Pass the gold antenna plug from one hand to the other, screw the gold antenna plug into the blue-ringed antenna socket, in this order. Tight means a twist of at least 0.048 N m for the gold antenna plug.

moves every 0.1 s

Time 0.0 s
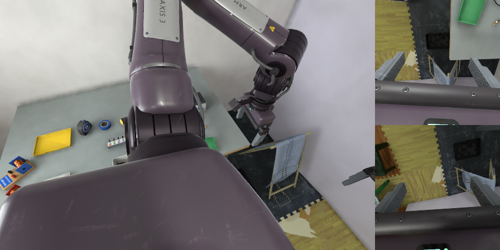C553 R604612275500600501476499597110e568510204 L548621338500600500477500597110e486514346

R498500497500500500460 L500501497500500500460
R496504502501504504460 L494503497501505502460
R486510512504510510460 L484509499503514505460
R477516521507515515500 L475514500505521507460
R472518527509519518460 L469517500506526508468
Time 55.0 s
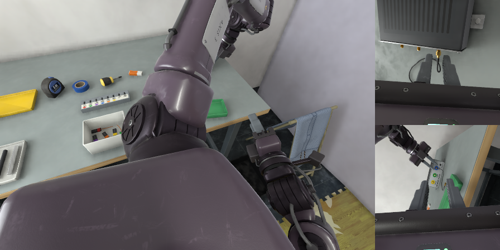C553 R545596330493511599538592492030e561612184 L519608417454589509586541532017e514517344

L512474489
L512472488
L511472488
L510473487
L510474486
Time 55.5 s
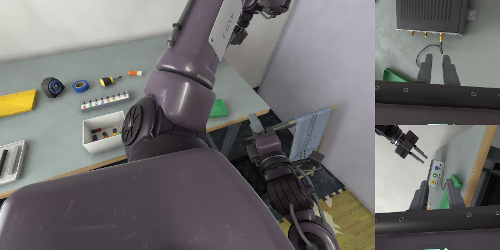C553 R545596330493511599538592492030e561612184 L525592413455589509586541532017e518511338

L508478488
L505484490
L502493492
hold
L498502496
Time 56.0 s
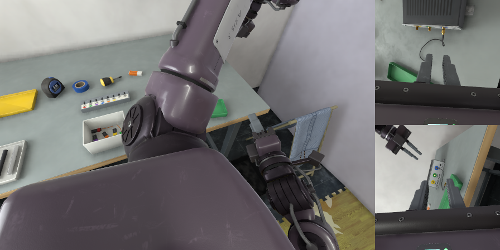C553 R545596330493511599538592492030e561612185 L528586411454589509586541532017e521508334

hold
hold
hold
L497502496
hold
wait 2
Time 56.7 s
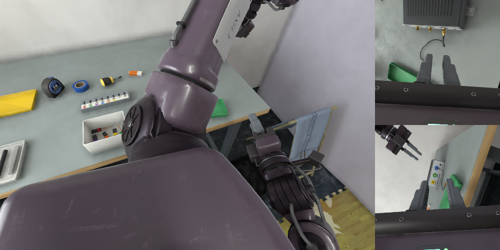C553 R545596330493511599538592492030e561612184 L528586411454589509585541532017e521508334

hold
L498501496
hold
hold
L499502496
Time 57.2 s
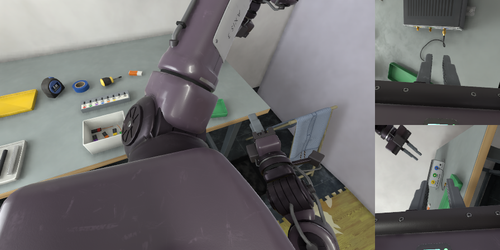C553 R545596330493511599538592492030e561612184 L527586411454589509585541532017e521508334

done
